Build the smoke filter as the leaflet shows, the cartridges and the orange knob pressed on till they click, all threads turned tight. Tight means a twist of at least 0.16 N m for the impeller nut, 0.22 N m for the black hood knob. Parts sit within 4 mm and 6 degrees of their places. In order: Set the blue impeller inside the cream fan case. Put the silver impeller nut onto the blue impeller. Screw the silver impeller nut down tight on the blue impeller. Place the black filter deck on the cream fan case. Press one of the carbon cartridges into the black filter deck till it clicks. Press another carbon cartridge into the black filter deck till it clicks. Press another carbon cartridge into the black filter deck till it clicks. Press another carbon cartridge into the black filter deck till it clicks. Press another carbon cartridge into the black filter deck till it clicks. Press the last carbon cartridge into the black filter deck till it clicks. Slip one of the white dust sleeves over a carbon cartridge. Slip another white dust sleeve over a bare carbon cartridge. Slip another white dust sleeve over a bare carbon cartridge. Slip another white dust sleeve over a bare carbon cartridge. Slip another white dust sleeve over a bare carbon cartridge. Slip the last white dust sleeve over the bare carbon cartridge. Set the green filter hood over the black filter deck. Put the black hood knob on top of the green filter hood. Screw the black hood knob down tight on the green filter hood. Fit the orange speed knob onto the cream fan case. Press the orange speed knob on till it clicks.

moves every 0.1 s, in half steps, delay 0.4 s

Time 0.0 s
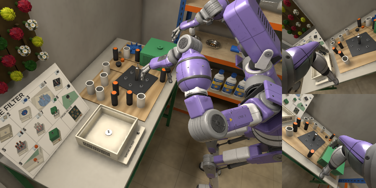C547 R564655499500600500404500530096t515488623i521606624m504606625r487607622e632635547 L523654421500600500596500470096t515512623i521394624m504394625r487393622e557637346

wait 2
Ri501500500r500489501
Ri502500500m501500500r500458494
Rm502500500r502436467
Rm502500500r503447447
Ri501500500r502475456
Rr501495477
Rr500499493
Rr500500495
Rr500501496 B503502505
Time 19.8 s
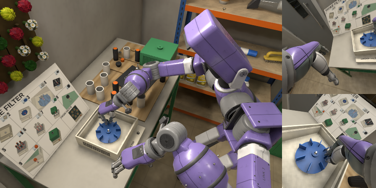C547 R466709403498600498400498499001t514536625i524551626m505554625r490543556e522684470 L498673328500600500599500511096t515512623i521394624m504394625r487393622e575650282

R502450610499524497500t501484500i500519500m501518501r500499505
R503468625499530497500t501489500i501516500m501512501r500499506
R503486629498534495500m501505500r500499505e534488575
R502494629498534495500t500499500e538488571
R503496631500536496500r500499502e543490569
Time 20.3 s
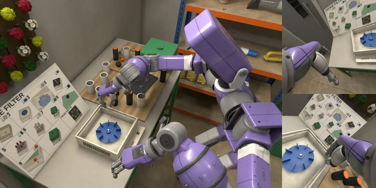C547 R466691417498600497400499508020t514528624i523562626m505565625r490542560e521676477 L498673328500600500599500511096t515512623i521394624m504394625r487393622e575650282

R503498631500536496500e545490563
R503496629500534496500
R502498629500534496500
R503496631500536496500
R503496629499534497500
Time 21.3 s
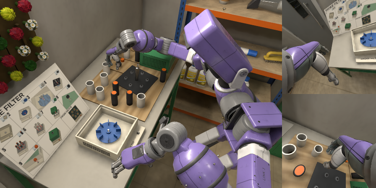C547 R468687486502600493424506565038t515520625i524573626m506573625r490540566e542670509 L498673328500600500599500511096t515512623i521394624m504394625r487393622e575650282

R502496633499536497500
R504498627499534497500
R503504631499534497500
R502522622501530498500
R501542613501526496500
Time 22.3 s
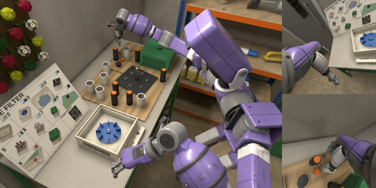C547 R470692552503599487475514596038t515520625i524573626m506573625r490540566e545662513 L498673328500600500599500511096t515512623i521394624m504394625r487393622e575650282

R499538502502500501500
R498518499
R498506499
hold
R500500500
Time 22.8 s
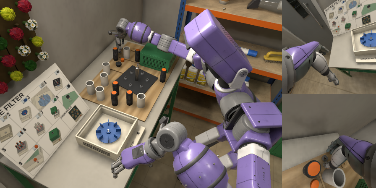C547 R470710560503599487477513597038t515520625i524573626m506573625r490540566e543667511 L498673328500600500599500511096t515512623i521394624m504394625r487393622e575650282

hold
R499502502
R499506504
R499510504
R499512502
R500512500
R501512498502500501500
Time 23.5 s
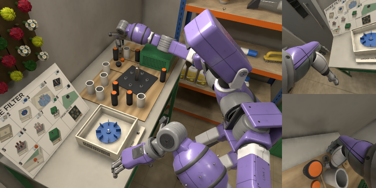C547 R470711560503599488477512597038t515520625i524573626m506573625r490540566e544668511 L498673328500600500599500511096t515512623i521394624m504394625r487393622e574650282

R500512500
R500512500
R500510500
R500510500
R500510500
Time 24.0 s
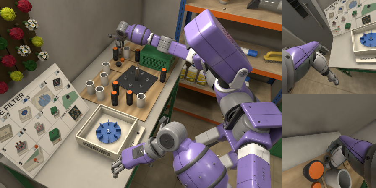C547 R470714560503599488477512597038t515520625i524573626m506573625r490540566e544669511 L498673328500600500599500511096t515512623i521394624m504394625r487393622e574650282

R500508500
R500500500m500501501
hold
hold
hold
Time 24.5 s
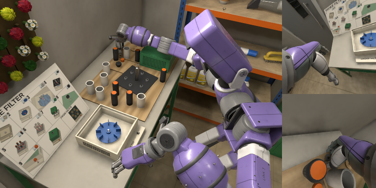C547 R470717560502599489477512597038t515520625i524573626m506573625r490540566e544670510 L498673328500600500599500511096t515512623i521394624m504394625r487393622e574650282

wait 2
R502500501498500499500t500504500i500496500m500498501
Rt500506500i500494500m500495500
Ri500499500
Rt500505500m500494500
Rt500505500i499500499m500495500
Rt500505500m500495500
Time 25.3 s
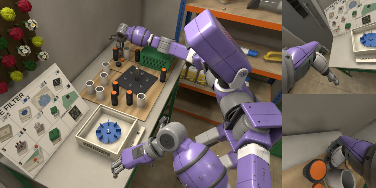C547 R470717560503599488477512597037t515521625i524573626m506573625r490540566e544670510 L498673328500600500599500511096t515512623i521394624m504394625r487393622e575650282

Rt500505500m500494500
Rt500502499i499497500m500498499
Rt500507497i499495499m500497498r500501499
R500498500t500509497i499493499m500496498r500500497
R501484498t500509498m500495498
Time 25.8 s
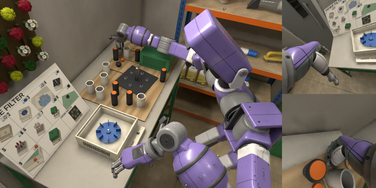C547 R470717560503599488477512597026t515529625i524573625m506565626r490540566e543670510 L498673328500600500599500511096t515512623i521394624m504394625r487393622e575650282

R501466498m500494498r500500497
R500444500t499505499r500500497
R499426497t499504499i500499500
R499408487501498498500i499500500r500501497
R500398472501494498500i500501500r500501497
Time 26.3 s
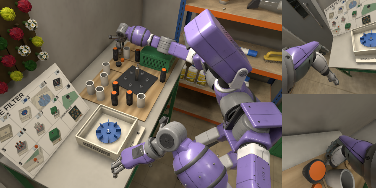C547 R470716560503599488477512597020t516532624i524569625m507565626r490540563e543669510 L498673328500600500599500511096t515512623i521394624m504394625r487393622e574650282

R500402449500486500500i500499500
R499420427498476499500t500506499r500501498
R499446404498462499500t500507498r500501498
R497470386498452499500t500508498m499494498e533510521
R498492378498446499500t500509497i500497499m499492497r500501499
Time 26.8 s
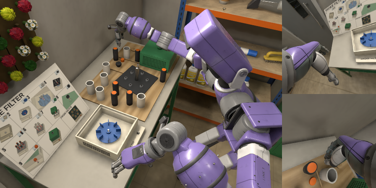C547 R470695557503599488475512596021t516531624i523568625m507565626r490541559e543662511 L498673328500600500599500511096t515512623i521394624m504394625r487393622e574650282

R498504378498444499500t500508498r500501499
R497510375498442499500
R498512378498442499500
R497512375496442499500
R497512375496442499500
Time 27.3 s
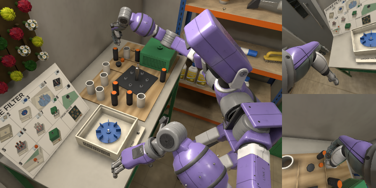C547 R470683533507599490445512582019t516532624i523568625m506564626r490542556e549663516 L498673328500600500599500511096t515512623i521394624m504394625r487393622e574650282

R498512378498444499500e483510487
R499512376498444499500
R498510378498444499500
R498510378498444499500
R499510376498444499500t499507498i500499500m500494498
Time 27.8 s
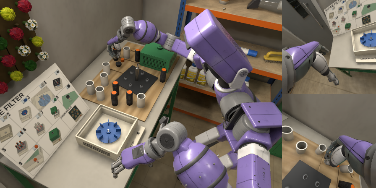C547 R469685501511599495411512544019t516531624i524567624m506564625r490543556e549668515 L498673328500600500599500511096t515512623i521394624m504394625r487393622e574650282

R498510378498444499500t499506498m500495498
R498510380498446499500r500500501
R498510380498444499500t499506499
R498510378498444499500
R499508380498446499500e458504440
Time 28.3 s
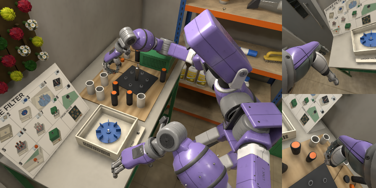C547 R469688469513599501401513495019t516531624i524567625m506564625r490543556e541672508 L498673328500600500599500511096t515512623i521394624m504394625r487393622e574650282

R501510381497446501500
R500508379497444501500
R500512379500446500500t499508498
R498512378500452500500t499509498i499498500m500494498
R500518385499462502500r500500499
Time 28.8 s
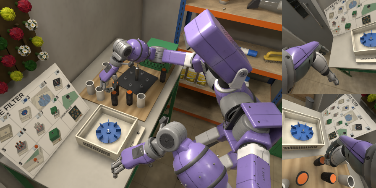C547 R468690434511599507419513443020t515531625i524567625m506564625r490543557e527675490 L498673328500600500599500511096t515512623i521394624m504394625r487393622e575650282

R501524394497474501500t500509497i499497499m500493497
R500532415498486499500
R499536438
R501534464499498502500
R502528484499500502500
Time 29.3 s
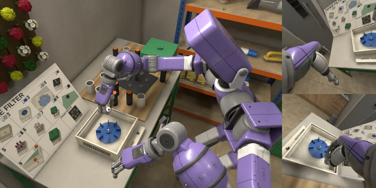C547 R468694406507599511447513416019t515531625i523567625m506564626r490543557e519675471 L498673328500600500599500511096t515512623i521394624m504394625r487393622e575650282

R500516494t499506499i500499500m500495499
Rr500500501
hold
Rm500494498
hold
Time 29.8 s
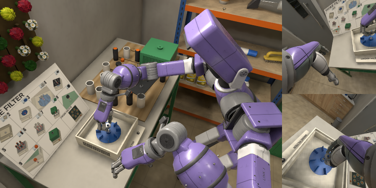C547 R468702391507599511453512412019t515531624i523566624m506563625r490543556e518678461 L498673328500600500599500511096t515512623i521394624m504394625r487393622e575650282

R501506503499500502500
R501510503500500504500
R501512503500500504500
R501510503
R499510502499500502500
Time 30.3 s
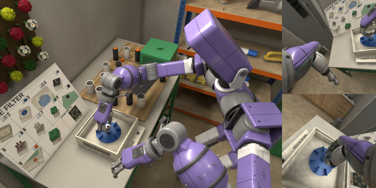C547 R468703391506599510453512413020t515530625i523567625m506564626r490543557e518678461 L498673328500600500599500511096t515512623i521394624m504394625r487393622e575650282

R499510502
R500512500
R500510500
R500510500
R500510500
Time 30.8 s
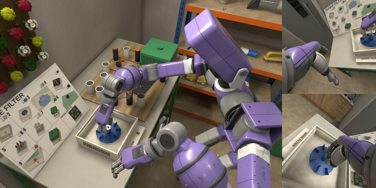C547 R468706392503599510453511413020t515530625i523567625m506564626r490543557e519681463 L498673328500600500599500511096t515512623i521394624m504394625r487393622e575650282

R500510500
R502508501
R502506501t501508498
Rt501509498i500498500m500493498
R500500500t501510497m500493497
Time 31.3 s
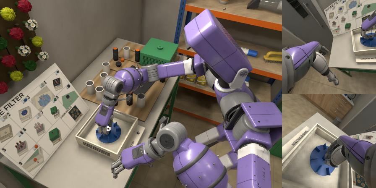C547 R468708392503599510453511413020t515531625i523567625m506564626r490543557e520682463 L498673328500600500599500511096t515512623i521394624m504394625r487393622e575650282

Rr500500499
hold
Ri499497499
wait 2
R502500501500498500500t501506499i500499500m500495499
R502500501500494500500t500502500m500499500
R502500501500492500500t500499500i500501500m500501500
R502500501500490500500t500499500i500501500m500501500
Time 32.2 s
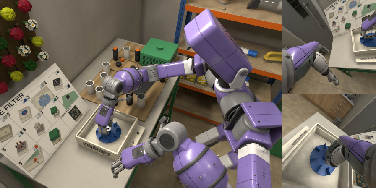C547 R468709392503599510453510413019t515531624i523566625m506563625r490543556e520682463 L498673328500600500599500511096t515512623i521394624m504394625r487393622e575650282

R502498501496474499500t500498500i500502500m500502500
R502496501494456500500t500497500i500503500m500502500
R502496501492446499500t500494500i500505500m500505499r500499502
R500498500490444498500m500505499r500498506
R498502499490446498500i501501500r500497507
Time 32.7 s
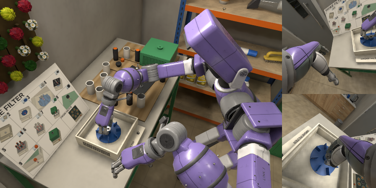C547 R468709392502599510459510409022t515529625i523568625m506565626r490543556e520682463 L498673328500600500599500511096t515512623i521394624m504394625r487393622e575650282

R500506500489448500500i501498500m500501500r500498506
R500504500494466500500r500499505
Rm500499500
R500500500
hold
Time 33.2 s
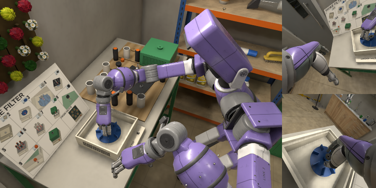C547 R468708391500600502506502400033t515524625i524572625m506572625r490540562e518680459 L498673328500600500599500511096t515512623i521394624m504394625r487393622e575650282

Rt500503500i500498500m500498500
R498500499500504500500t500506500i500496500m500495500
R498500499500506500500
R498500499500508500500t500505500i500496500m500495500
R500502500500508500500t500500499i500496500m500495500
R500502500500506500500i500496500m500495500
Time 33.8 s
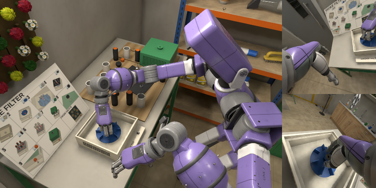C547 R468709391500600500516500401030t515525625i524570625m506570625r490540566e518678456 L498673328500600500599500511096t515512623i521394624m504394625r487393622e575650282

R500500500500514500500i500496500m500499500
R500500500500552500500t501504499i499500500m500499499
R499502502500592500500t501511498i499498499m500497498r500501498
R501502503500612500500t502516496i499496498m500494497r500500497
R500500500499616502500t502515496i499493498m500492497
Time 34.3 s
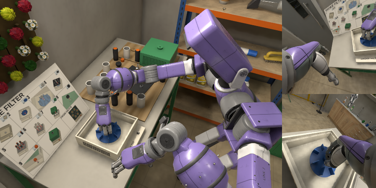C547 R468709391500600500509500400022t515527624i524564625m506563626r490540566e518679457 L498673328500600500599500511096t515512623i521394624m504394625r487393622e575650282

R501500498499618502500r500500497
R501500498498620499500r500500497
R499500497498624499500
R499500497500626500500r500501497e488494423
R499500497500622500500e476458425
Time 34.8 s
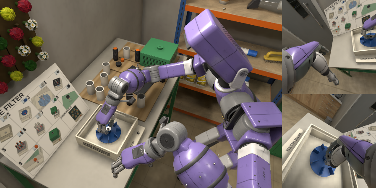C547 R468709392500600501423501436019t515530624i524564625m506563625r490540563e523688466 L498673328500600500599500511096t515512623i521394624m504394625r487393622e575650282

R499500497500622500500e468426424
R499500497503618499500r500501497e469402422
R499500497503616499500e474380416
R500500500503610499500e490384413
R499498502500604500500e506406408
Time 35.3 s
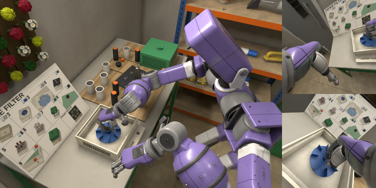C547 R468709391500600498404501529018t513530624i524563625m506563625r490541559e521686453 L498672328500600500599500511096t515512623i521394624m504394625r487393622e575650282

R497498501500594500500e522438406
R497496501500556500500t505514496r500501500
hold
hold
hold
